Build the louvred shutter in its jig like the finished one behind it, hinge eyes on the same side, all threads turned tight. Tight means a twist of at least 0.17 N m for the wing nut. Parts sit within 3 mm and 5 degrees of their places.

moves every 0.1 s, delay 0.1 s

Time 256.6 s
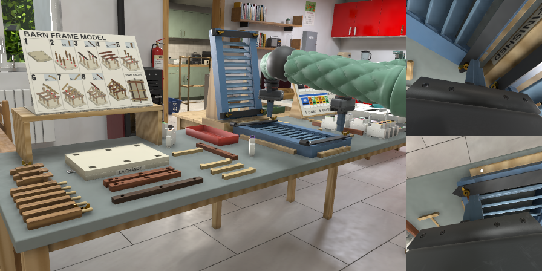C514 R641574600500600500423500436000e759508648 L582575675501600500412501547000e573506549

R526498496500494500500 L525498506501491501500
R521498482501494500500 L525498492501491500500
R509499473501495500500 L517498479501490500500
R495498471500495499500 L507498473500491500500e487497490
R482499478500495499500 L491498473500491499500e484497488
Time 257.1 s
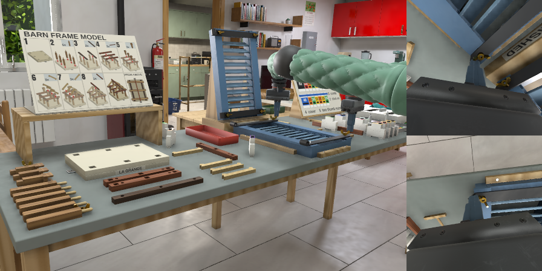C514 R651574596499600500429500429000e764509647 L592575675500600500406499533000e573504549

R474499490500494500500 L480499480500491499500
R474499505500494500500e478502502 L474499494500490500500
R481498517500495500500e490501501 L475499508499490500500
R495498525500495500500 L486498520500491500500
R508499526500495500500 L497498525500491500500
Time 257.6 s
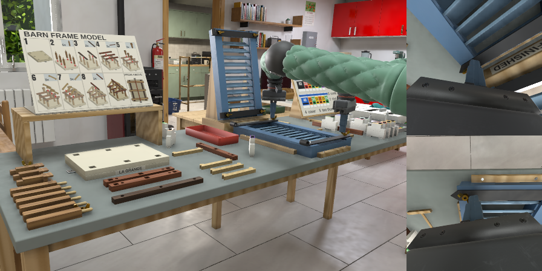C514 R640574596500600500437500422000e754508648 L582575670500600500401500515000e570503546

R520499516500495501500 L512498522500491500500
R526498504500495501500 L522498513501491500500
R524498488501494500500 L526497498501491501500e514504510
R516498476501494499500 L523497485501490500500e501497501
R502498471500494499500 L512498475500490500500
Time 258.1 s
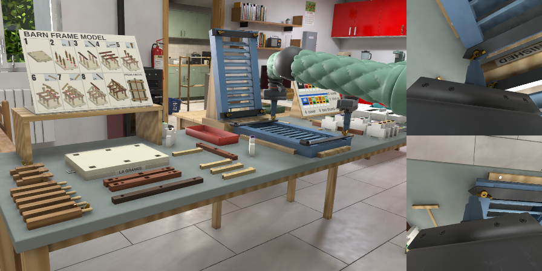C514 R650575599499600500446500416000e765510647 L590575677500600500400500498000e575503549

R488498474500495500500e475500502 L498498472500491500500
R477499485500495500500e471501503 L485499477500491499500
R472499497500495500500e471502502 L476499486500490499500
R477499512499495500500e483505501 L474499501499490500500
R487499522500495500500e497506501 L479498514500491500500
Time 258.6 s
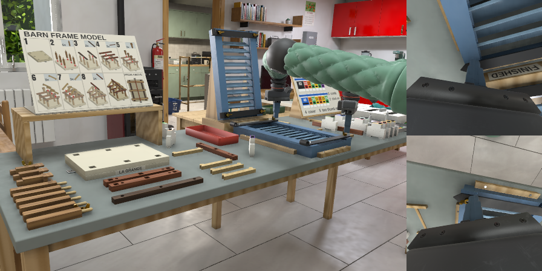C514 R642574592500600500454500411000e753509648 L586575668500600501402500480000e567500543

R503499525500495500500e512505500 L492498523500491500500
R515499521500494500500 L503498525500491500500
R524498511500494501500 L518498518500491501500
R526498496501495500500 L526497507501491501500
R520498482501495500500 L526497492501491500500e507502505
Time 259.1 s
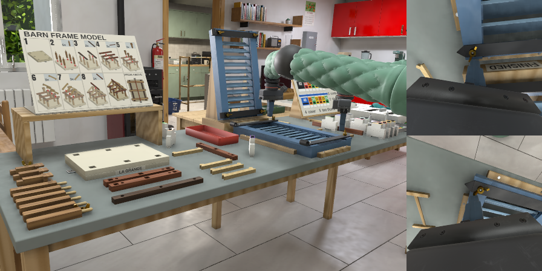C514 R647575602499600499463499407000e764510648 L586575678500600499407500464000e577504551

R509498473501494500500 L518497480501490500500e495495496
R494498472500494500500 L504498473500490500500
R482499477500495499500 L493499472500491499500
R476499492500495499500 L480499481500491499500
R476499504500495500500e480502502 L474499493500490500500
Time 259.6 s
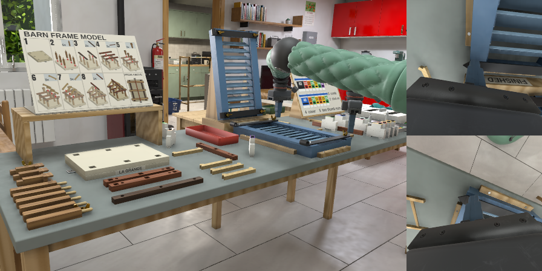C514 R646574591500600501472500404000e756510648 L590574668500600501414500449000e568498543

R485495507e491500501 L478499508499490500500
R496491504500499500521e497499500 L485498517500492500500
R505488503e506499500 L494494513500495500500
R508488504e511499500 L499490504500498500521
R509490505 L504488499
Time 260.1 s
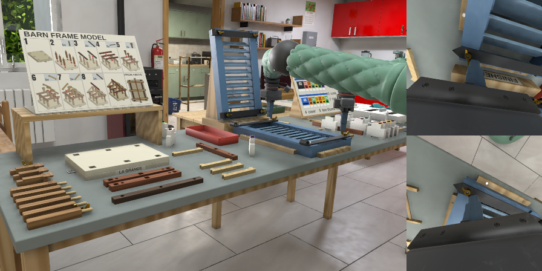C514 R642571594500600500476500403014e756507648 L582574673500600500422500437000e572500546

R509494505500500500500 L509488498
R506497503 L512491498
L512494498
L507497498
hold
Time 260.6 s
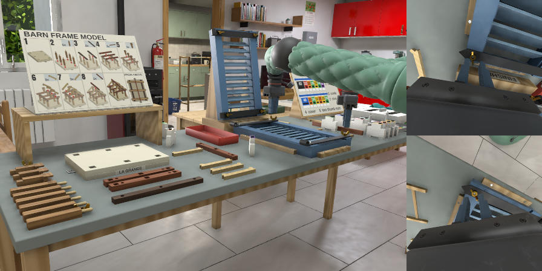C514 R645569596500600500476500403021e759507648 L586570673500600500422500437021e572498547

hold
hold
hold
L500497498
R500499499
hold
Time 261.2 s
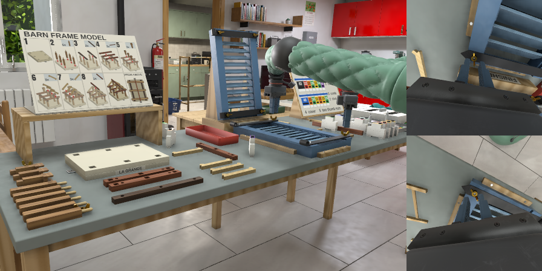C514 R645570596500600500476500403021e760507648 L587569673500600500422500437021e572498547

hold
hold
R500503499 L500503498
R500507498 L500507498e508512508
R500510498 L500510499e509512508
R499511498 L500510499
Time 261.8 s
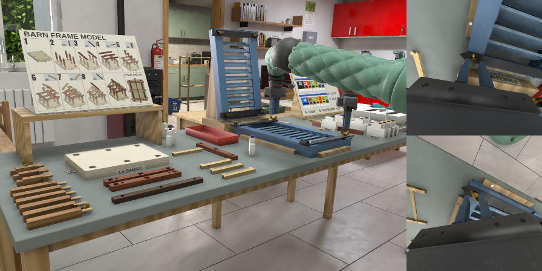C514 R645573596500600500476500403021e759509648 L587573673500600500422500437021e573499547

R500510498 L501510499
R500509498500503500500 L501509498501503501500
R500504498500519500500 L500504498501519501500
R499500498500536500500e497500500 L500500498500536500500e506516507
R499498498500545500500 L500499498500545499500
